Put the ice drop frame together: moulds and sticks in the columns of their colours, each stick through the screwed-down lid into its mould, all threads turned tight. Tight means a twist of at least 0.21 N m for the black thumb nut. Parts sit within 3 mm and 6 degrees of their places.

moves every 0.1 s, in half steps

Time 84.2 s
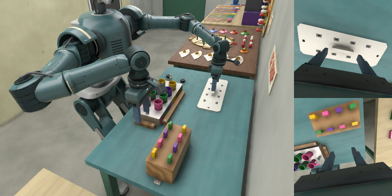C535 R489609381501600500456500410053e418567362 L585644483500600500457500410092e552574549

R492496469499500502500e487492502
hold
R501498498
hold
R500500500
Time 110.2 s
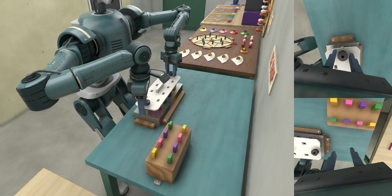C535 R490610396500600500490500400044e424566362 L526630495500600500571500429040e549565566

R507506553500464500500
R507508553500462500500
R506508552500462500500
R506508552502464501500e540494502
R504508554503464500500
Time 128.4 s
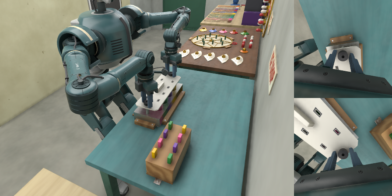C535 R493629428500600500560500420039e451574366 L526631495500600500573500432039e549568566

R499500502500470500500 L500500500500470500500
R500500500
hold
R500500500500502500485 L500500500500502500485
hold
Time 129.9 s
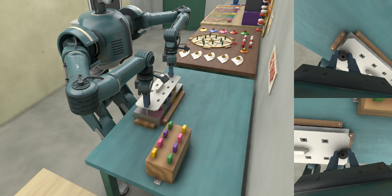C535 R493629428500600500473500404028e450575366 L526631495500600500489500401029e549567566

R499500502502602501500 L500500500503602500500
R499500502500602503500 L500500500502602501500
R500500503502602501500e502500501 L500500500503602500500
R500500503502602501500 L500500500503602500500e501492493
R500500503502602501500 L500500500503604500500
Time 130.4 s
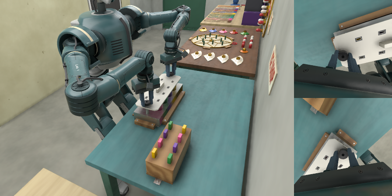C535 R493629427500600500405500468028e450576366 L526631495500600500412500453029e549566566

R500500503500602503500 L500500500503602500500
R500500503500602503500 L498500499503600500500
R500500503500600500500 L498500499503602500500e502494494
R502500501500600500500 L498500499502602501500
R503500503502602501500e503502503 L498500499500602500500
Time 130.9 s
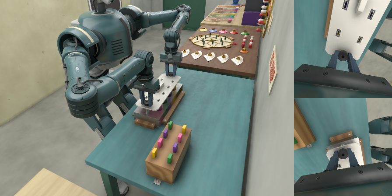C535 R493629427500600500420501560028e450577366 L526631495500600500411500546029e550565565

R503500503502602501500 L498500499502602501500
R503500503502600501500 L498500499502602501500
R502500501502600501500 L498500499502602501500e500492494
R502500501502602501500e502504501 L498500499502602501500
R502500501502604501500 L498500499502602501500
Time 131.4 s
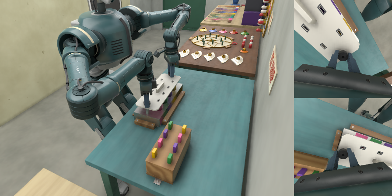C535 R493629428501600499503501600028e450579367 L526631495501600500487500599029e550564565

R502500501502602501500 L497500500503602503500
R502500501502602501500e502504501 L499500502504604501500
R502500501502602501500 L499500502503604500500
R503500500502602501500 L499500502503602500500
R503500500502602501500 L499500502504600501500e501492493
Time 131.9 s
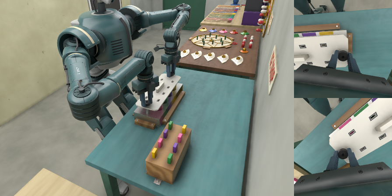C535 R493629428500600499584500554028e450580367 L526631495500600499575500566029e549564565

R503500500500602500500e502502501 L500500500504602501500
R500500500500602500500 L500500500503602500500
R500500500502600501500 L500500500503600500500
R500500500502566501500 L500500500501566498500
R500500500499526502500 L500500500500528500500
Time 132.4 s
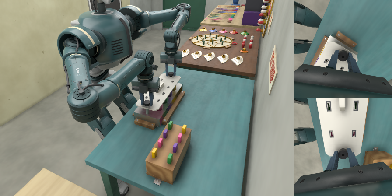C535 R493629428500600500596500472028e450582367 L526631495500600500599500487029e550563565

hold
hold
R500500500502500501511 L500500500500498500511
hold
hold
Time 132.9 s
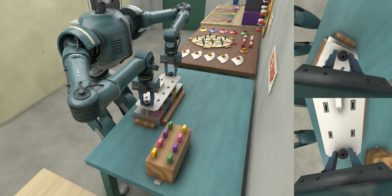C535 R493629428500600500595500469039e450582367 L526631495500600500599500485040e550563565

hold
R500500500500496500500 L500500500500498500500
R500500500500462500500 L500500500500464500500
R500500500498420499500e501490498 L500500500498420499500e499498502
R500500500498396499500 L500500500498396499500
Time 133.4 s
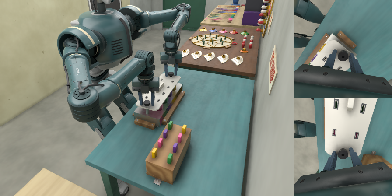C535 R493629428500600500600500499039e450581367 L526631495500600500599500514040e550563565

R500500500501390498500 L500500500498390499500
R500502500501390498500 L500500500498390499500e500502497
R500500500500392497500 L500500500498390499500
R500498500498392499500 L500500500498390499500
R500500500500392500500e501488498 L499500502499392502500e499502502
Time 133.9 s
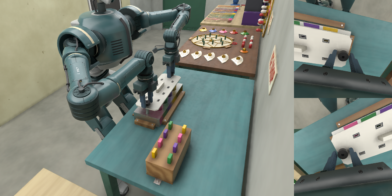C535 R493629428500600499552500585039e450580367 L526631495501600500538500593040e550564565

R500500500501390498500 L500500500497392500500
R500500500501392498500 L500500500498392499500
R500500500500392497500 L500500500500390500500e500502497
R500500500500390497500e500494500 L500500500498390499500
R500500500500392500500 L500500500498392499500
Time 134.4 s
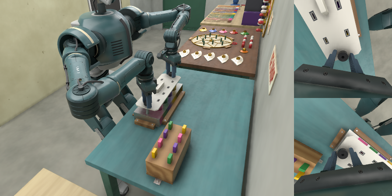C535 R493629428501600500453500588039e450578367 L526631495500600500440500580040e550564565

R500500500500390500500 L500500500498390499500
R500502500501390498500 L500500500498390499500
R500500500500392497500 L500500500497390500500
R500500500500390497500e501488498 L500500500497390500500e502502501
R500500500500392500500 L500500500500392500500
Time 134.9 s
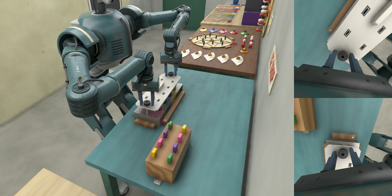C535 R493629428500600500400500504039e450576367 L526631495500600500401500488040e550566565

R500500500500392500500 L500500500500392500500
R500500500501390498500 L500500500498390499500
R500498500500390497500 L500500500498390499500e500502500
R500498500500392497500 L500500500497390500500
R500500500500392500500 L500500500497392500500
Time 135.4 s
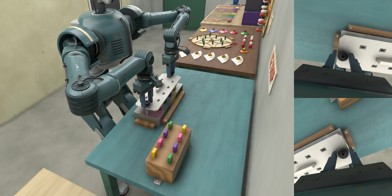C535 R493629428500600500445500416039e450575366 L526631495500600500460500408040e550567565

R500500500500392500500 L500500500498392499500e500500497
R500500500498392499500e503492500 L500500500498392499500
R498500499500392497500 L500500500498392499500
R500500500501388498500 L500500500498390499500
R500502500500394500500 L500500500497394500500
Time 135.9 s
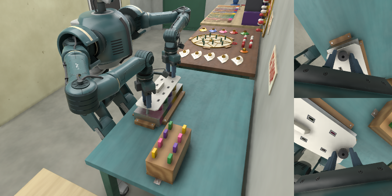C535 R493629428500600500544500410039e450574366 L526631495500600500557500418040e550568565

R500500500500428500500 L500500500499426502500
R500500500500472500500 L500500500500470500500
hold
R500500500500500500500
R500500500500500500485 L500500500500502500485
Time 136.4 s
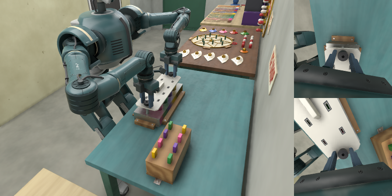C535 R493629428500600500570500429039e450574366 L526631495500600500581500441040e549569566

hold
hold
hold
R500500500500504500500 L500500500500502500500
R500500500500538500495e500496500 L500500500500536500495e504492498
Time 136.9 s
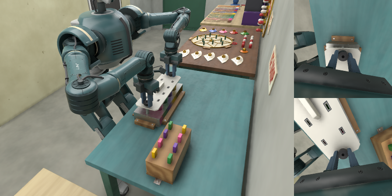C535 R493629428500600500569500428029e450574366 L526631495500600500580500441029e549569566

R500500500499580502500 L500500500502582501500
R500500500499602502500 L500500500502604501500
R499500502500608500500 L500500500502608501500
R499500502502610501500e497498497 L500500500502608501500e503492497
R499500502502608501500 L500500500503608500500
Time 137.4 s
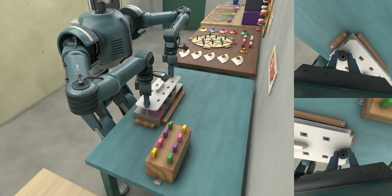C535 R493629428500600500485500401028e450574366 L526631495500600500502500400029e549567566

R499500502502608501500 L500500500503610500500
R499500502502610501500 L500500500502612501500
R500500503502610501500 L500500500502610501500e500492500
R500500503502608501500 L500500500503608500500
R500500503502610501500 L500500500503610500500
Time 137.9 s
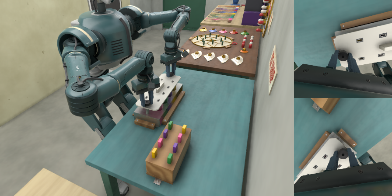C535 R493629427500600500408500461028e450576366 L526631495500600499415499447029e549566566

R500500503502610501500 L500500500503610500500
R500500503502610501500e502500501 L498500499503610500500e502492494
R500500503500610503500 L498500499503610500500
R502500501500610503500 L498500499503610500500
R502500501502608501500 L498500499502608501500e501492498
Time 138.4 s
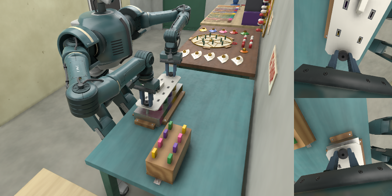C535 R493629428500600500420500559028e450577367 L526631495500600500411500546029e550565565

R502500501502610501500 L498500499502610501500
R502500501502608501500 L498500499502610501500
R502500501502608501500 L498500499502610501500
R502500501502608501500e502500501 L498500499502608501500e500494497
R502500501502610501500 L498500499503608503500
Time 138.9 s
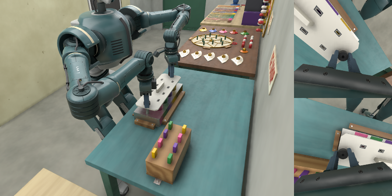C535 R493629428501600499510501599028e450579367 L526631495501600499494501600029e550564565

R502500501502610501500 L497500500503610503500
R502500501502610501500 L497500500503610500500
R502500501502610501500 L499500502503610500500e500492494
R502500501502610501500e500502500 L499500502504610501500
R502500501502610501500 L499500502504610501500
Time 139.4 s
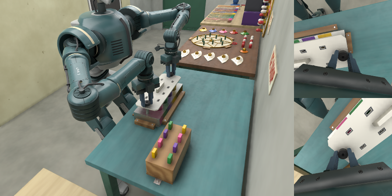C535 R493630428500600499591500542028e450580367 L526631495500600499583500556029e549563565

R502500501502610501500 L500500500503612500500
R502500501502606501500 L500500500503608500500
R502500501502572501500 L500500500503572500500
R500500500499530502500 L500500500501528498500
hold
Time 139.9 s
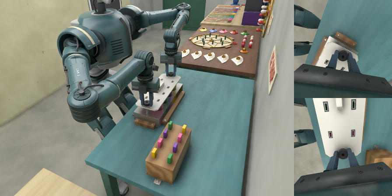C535 R493630428500600500595500469028e450582367 L526631495500600500599500485029e550563565

L500500500500500500500
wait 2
R502500501502498501511 L500500500500500500511
hold
R500500500
hold
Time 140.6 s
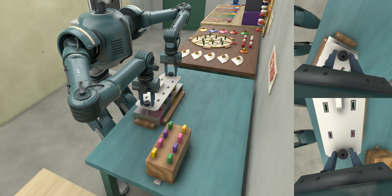C535 R493630428500600500595500470039e450582367 L526631495500600500599500485040e550563565

R498500499500498500500 L500500500500496500500
R500500500500464500500 L500500500500462500500
R500500500498420499500 L500500500498420499500e500498500
R500500500498396499500e503486497 L500500500498398499500
R500500500501390498500 L500500500498392499500
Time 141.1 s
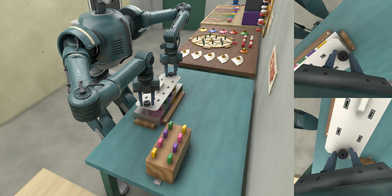C535 R493630428500600499598500519039e450581367 L526631495500600500594500534040e550563565

R500500500501390498500 L500500500498390499500
R500500500501390498500 L500500500500390500500e502500501
R500500500498392499500 L499500502500392500500
R500500500498392499500 L500500500498390499500
R500500500501392498500 L500502500498390499500
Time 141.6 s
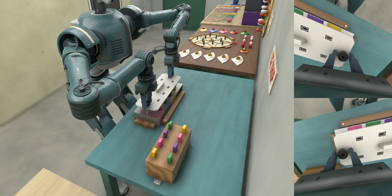C535 R493630428500600499534500594039e450579367 L526631495500600500519500598040e550564565

R500500500501390498500 L500500500498390499500e500500500
R500500500500392497500 L500500500498392499500
R500500500500390497500e500490500 L500500500498390499500
R500500500500390500500 L500500500498390499500
R500500500500392500500 L500500500498392499500
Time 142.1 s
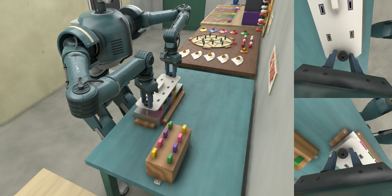C535 R493630428500600500435500576039e450577367 L526631495500600500424500565040e550565565

R500500500501392498500 L500500500497392500500e499502504
R500500500501392498500 L500500500497392500500
R500500500498390499500 L500500500498390499500
R500500500498390499500e504490501 L500500500500390500500e498502499
R500500500501390498500 L500500500500392500500
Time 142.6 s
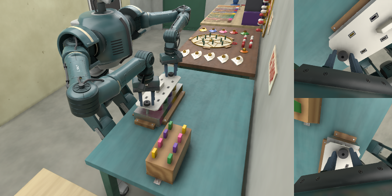C535 R493630428500600500401500484039e450576367 L526631495500600500405500468040e550566565

R500500500501392498500 L500500500498392499500
R500500500501392498500 L500500500498390499500
R500500500498392499500 L500500500497392500500e499498502
R500500500498390499500 L501500498497390500500
R500500500500390500500e503492500 L500500500498390499500
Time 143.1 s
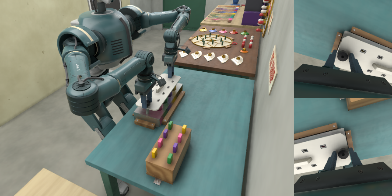C535 R493630428500600500464500407039e451575367 L526631495500600500479500402040e550567565

R500500500501390498500 L500500500498392499500
R500500500501390498500 L500500500498392499500
R498500499500392500500 L500500500498392499500
R500500500498396499500e504492501 L500500500497394500500e501504498
R500500500500428497500 L500500500499428502500
